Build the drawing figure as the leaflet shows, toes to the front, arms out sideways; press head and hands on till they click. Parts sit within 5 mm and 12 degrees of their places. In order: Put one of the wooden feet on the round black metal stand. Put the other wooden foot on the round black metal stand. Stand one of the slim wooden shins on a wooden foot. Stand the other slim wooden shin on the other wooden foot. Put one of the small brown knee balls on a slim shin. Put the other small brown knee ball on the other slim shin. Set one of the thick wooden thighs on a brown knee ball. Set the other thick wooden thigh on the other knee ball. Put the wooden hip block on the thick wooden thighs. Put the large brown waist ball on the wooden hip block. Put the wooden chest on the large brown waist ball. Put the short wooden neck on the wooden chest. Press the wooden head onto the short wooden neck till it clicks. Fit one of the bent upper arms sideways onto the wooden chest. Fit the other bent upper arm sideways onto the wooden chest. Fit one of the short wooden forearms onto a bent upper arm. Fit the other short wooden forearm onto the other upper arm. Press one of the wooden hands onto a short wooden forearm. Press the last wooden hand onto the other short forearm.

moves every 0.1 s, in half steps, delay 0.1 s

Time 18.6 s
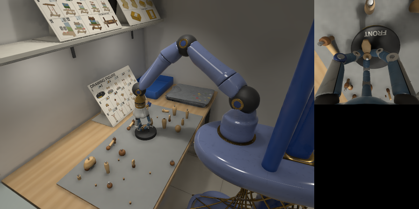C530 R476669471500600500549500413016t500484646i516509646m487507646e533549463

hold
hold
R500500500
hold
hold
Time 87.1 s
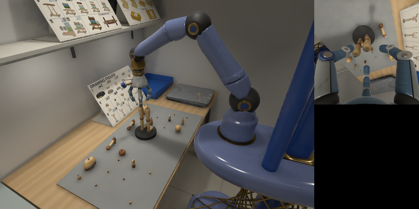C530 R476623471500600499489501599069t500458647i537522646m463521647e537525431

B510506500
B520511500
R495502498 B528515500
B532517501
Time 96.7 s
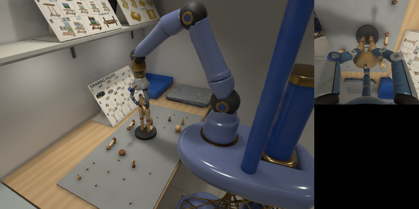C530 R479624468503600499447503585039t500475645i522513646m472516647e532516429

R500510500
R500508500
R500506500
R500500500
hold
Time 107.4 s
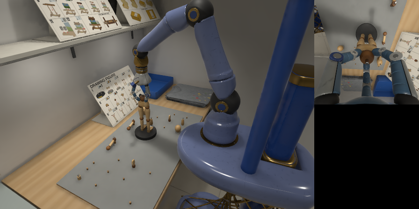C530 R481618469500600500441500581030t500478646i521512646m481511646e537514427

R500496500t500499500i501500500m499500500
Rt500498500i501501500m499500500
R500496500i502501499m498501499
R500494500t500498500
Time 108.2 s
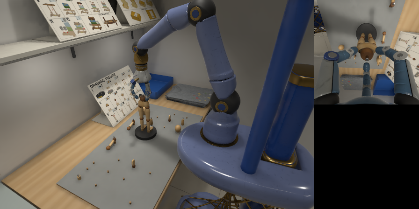C530 R481614469500600500441500581054t500464647i531518646m471517646e538513427

R498452542500496500500
R494474578500490500500
R491514602500486500500t500499500m499501500
R492548608500482500500
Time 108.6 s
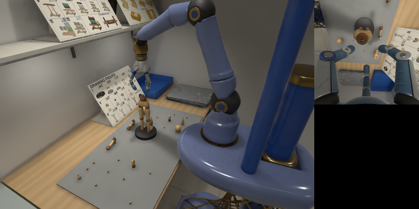C530 R480606480500600500437500578065t500459647i535520647m465520647e539514429

R492566608502478499500
R492570608503476501500
R492572604501474502500
R493576601501474502500
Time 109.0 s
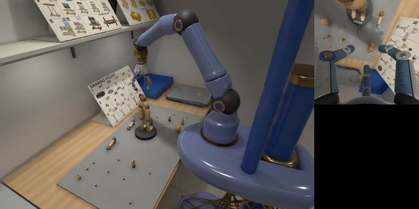C530 R479621505500600499424501565066t500459647i535520647m465520647e527527448

R495588591503476501500
R495600575503478501500
R496608552504480503500
R497608533504484503500
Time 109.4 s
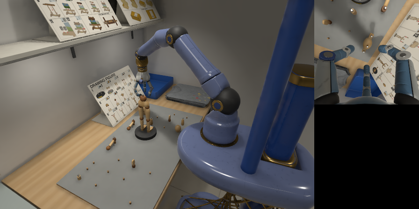C530 R478641521501600499414501552066t500459647i535520647m465521647e521543463

R498586517503490501500
R498558505
R499530498501498502500
R499512498
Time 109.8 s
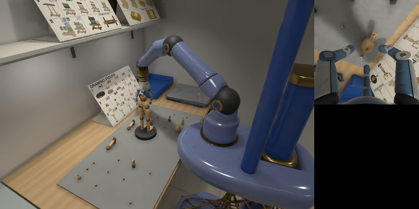C530 R478654523501600499412501548066t500459647i535520647m465521647e519550467

R500504500
hold
hold
hold
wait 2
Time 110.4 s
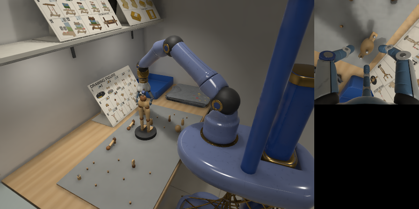C530 R477655523500600500412500547066t500459647i535520647m465521647e519550467

hold
R496522497t500506500i495497500m505497500
R495542498t500511500i490494500m510494500
R495550498500498500500t500512500i489494500m511494500
R497544499t500503500i498499500m502499500
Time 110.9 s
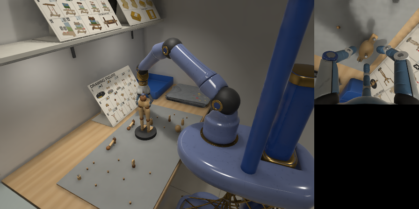C530 R477661523500600499412500547051t500467647i529517647m471517647e518553468

R500534500t500505499i494497498m506496498
R500522500t500509497i489494496m511493496
R500508500t500513496i485491494m515491494
Rm512493495
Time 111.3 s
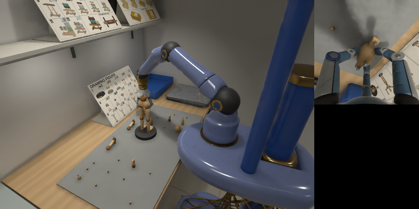C530 R477667523500600500411500546040t500471646i524514646m477514646e517557470

Ri488492495
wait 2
R500488500
R500470500
R502448495
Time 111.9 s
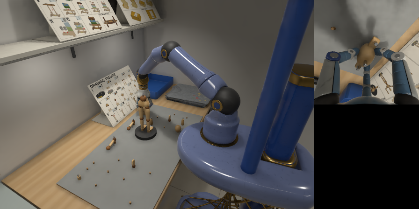C530 R477665523500600500411500546039t500472646i523514646m477514646e517557470

R503430485500504500500
R503408464500520500500
R505392445500540500500i489491495m511492496
R506384431499556498500
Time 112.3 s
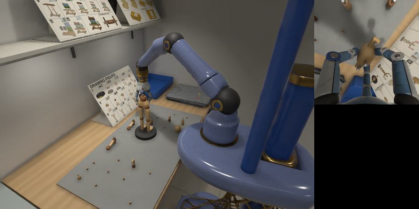C530 R477649518499600500416499555039t500472646i523514646m477514646e519546464

R506384426497568499500
R506388426497576499500
R508388426497580499500
R508388426497582499500
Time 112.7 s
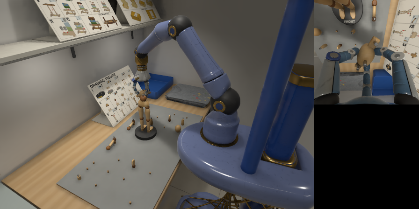C530 R478625503499600501453499588039t500471646i524514646m477514646e523529447

R508388426497582499500
R507390424497580499500
R507396419497576499500
R509418407497566499500
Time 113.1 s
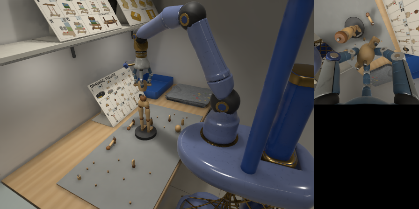C530 R480602487499600501509499600039t500471646i524514646m477514646e532517431

R509448402497556499500
R505488429497536499500
R502520465499518498500
R501528488i489490495m510492495
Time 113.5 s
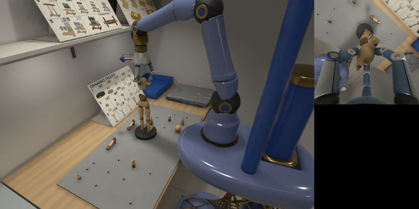C530 R481595471498600501542500591039t500471646i524514646m477514646e542511421

R500516496499502498500
hold
hold
R500500500498500501500
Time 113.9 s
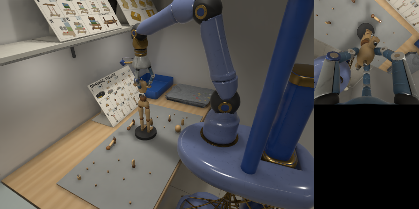C530 R481598470500600501543500590039t500471646i524513646m477513646e542511421

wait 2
R500498500
hold
Rm509491496
hold
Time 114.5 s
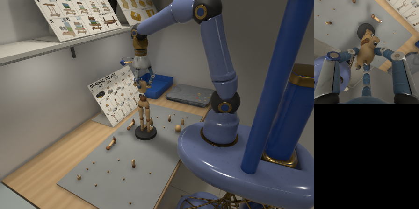C530 R481598470499600500543500590039t500471646i524513646m477513646e542511421

hold
R502502499
R502506499500502500500
R502510499
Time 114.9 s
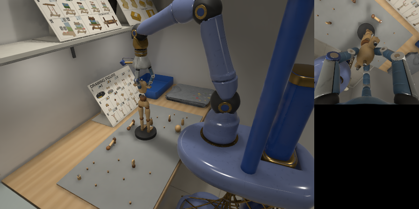C530 R481598470499600500543501590039t500471647i524513646m477513646e542511421

R502510499500502500500
R502508499
R500508500i490491496
R500508500
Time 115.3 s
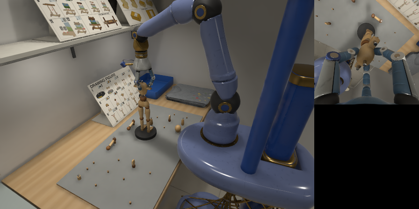C530 R481600470499600500545500589039t500471647i524513646m477513646e541511421

R500506500
R500506500
R500508500
R500510500
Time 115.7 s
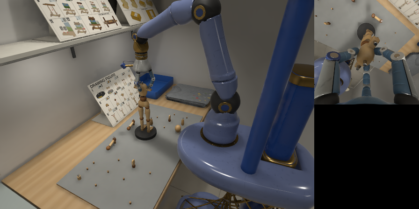C530 R481602470499600500545500589039t500471647i524513646m477513646e541512421

R501510502
R501510502
R500510500
hold
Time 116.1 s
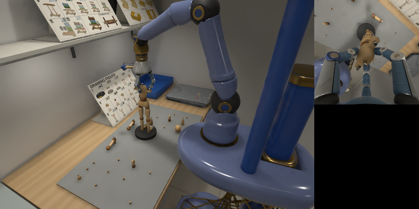C530 R481604470499600500545501589039t500471647i524513646m477513646e540512421

R500498500
hold
R500500500
hold
hold
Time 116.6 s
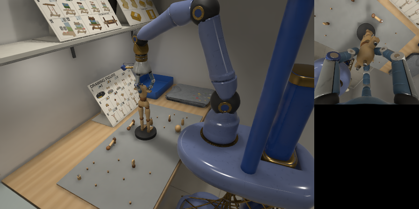C530 R481604470499600500545500589039t500471647i524513646m477513646e540512421

hold
R502498499t500511496i492492496m507493497
Rt500504499i496496499m503497499
R500496500t500499500i501500500m499500500
Rt500499500i501501500
R500496500t500499500i502501500m499501500
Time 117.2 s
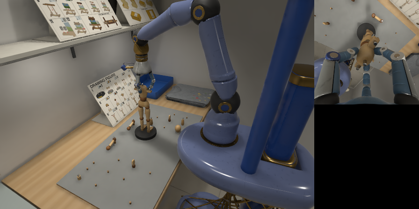C530 R481604470499600500545500589041t500469647i524513646m476513646e540512421

R500494500t500498500i502501500m498501500
R500484500t500496500i504502500m496503500
R500474500t500495500i505503500m494503500
R499458498t500497500m495503500
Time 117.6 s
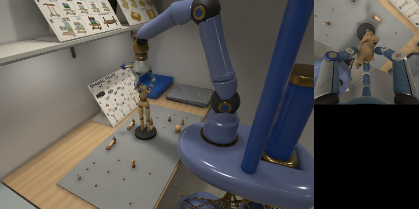C530 R481602470499600500545500590047t500467647i527515646m474515646e541512421

R493444490
R469446462i501501500
R442460434
R426492417
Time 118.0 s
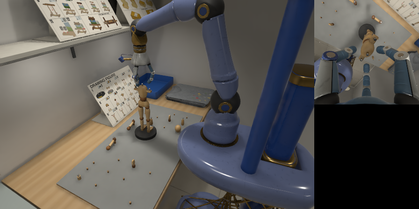C530 R479592467499600500545501590056t500464647i531517647m469518646e543511419

R422526414
R426552417500498500500
R430564420
R433572425498498501500
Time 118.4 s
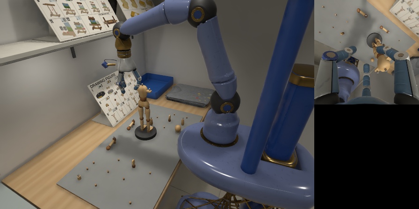C530 R461597447500600501544499590056t500464647i531518647m469518646e532514416

R434578428
R434580428
R436580428499498503500
R436580428
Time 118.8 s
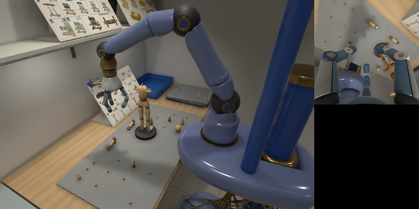C530 R447613432500600500543500590056t500464647i531518647m469518646e518522412

R436580428
R434580428501498502500
R436580428
R434580428499498503500
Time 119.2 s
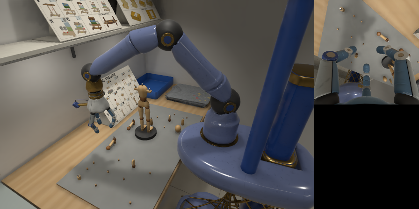C530 R435628419501600501542499591056t500464647i531518647m469518646e507530408

R435580430
R435580430
R437580429499498503500
R440582435
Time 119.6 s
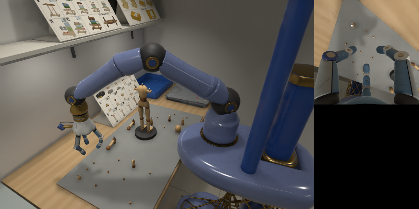C530 R420647402501600501541499591056t500464647i531518647m469518646e492552400

R446580442
R464566463
R481546481
R492526493
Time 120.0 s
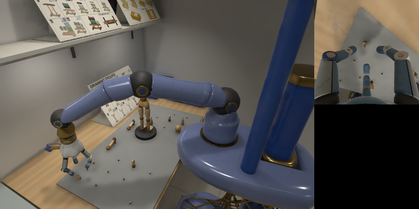C530 R411661392501600501541499591056t500464647i531518647m469518646e486567396

R496512497498500501500
R497504499
hold
hold
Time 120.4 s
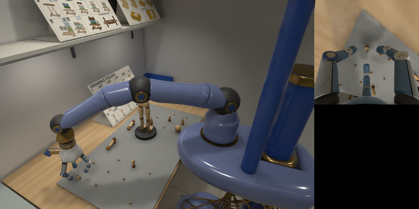C530 R410664391500600500541500591056t500464647i531518647m469518646e485570396

hold
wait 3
R500518500t500507499i495497500m504498500
R499534503t500512499i490495500m509495500
R499542503t500512500i490494500m510495500
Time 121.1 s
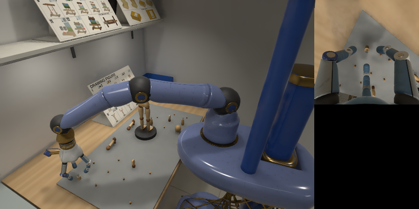C530 R410666391500600500541500591054t500465647i530517647m469517646e484571396

R500538500t500511500i489494500m510494500
R500528500t500511500i489494500m510494500
R500518500t500512500i489494500m510494500
R500508500t500505500i495497500m510495500
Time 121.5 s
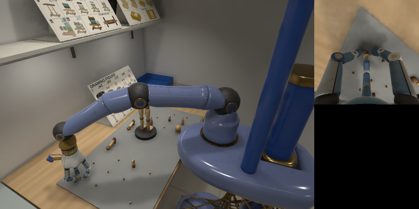C530 R409674391500600500541500591025t500481647i517510647m481511647e483577396

Rt500505500i495497500m505498500
R502504499t500501500i498498499m501499499
Rt500505498i492495496m506497496
Rt500508495i487492492m511493493
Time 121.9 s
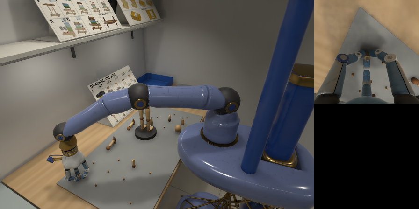C530 R409674391500600500541500591013t500487647i513508648m487507647e483577397

Rt500511494i485491491m514492492
Rt500510495
Rm513493493
hold
